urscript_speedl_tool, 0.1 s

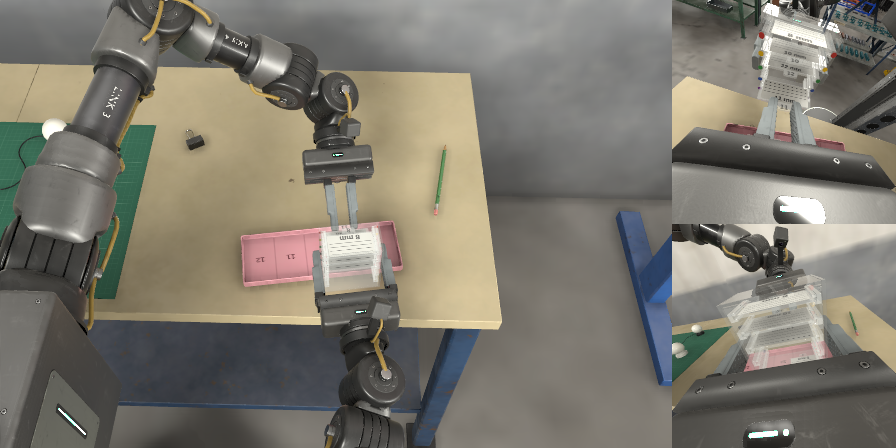R 25 860 521, -13 0 99, 99 0 13, 90. L 17 873 592, 11 42 -90, -99 0 -12, 19. Camera 1009, 0 83 56, 100 0 0

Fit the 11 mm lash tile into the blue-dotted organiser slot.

speedl(in_tool([0.000, 0.000, 0.000, 0.00, 0.00, 0.00]), a=5) # right
rq_move(70) # right
speedl(in_tool([0.002, 0.003, 0.005, 0.00, 0.00, 0.00]), a=5) # left
rq_move(255) # left
